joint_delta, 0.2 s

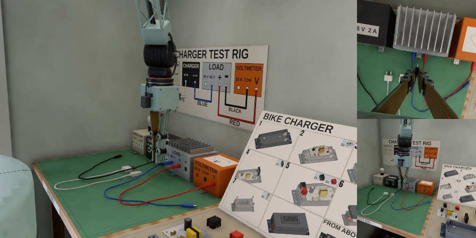R joints 50 52 101 1 26 37, 549 -607 81, 1 0 -100, -100 -3 -1, 10. Torso joints 230. Camera -359 -100 398, 83 -53 -18, -54 -84 2

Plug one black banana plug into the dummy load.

R528498522481486504490
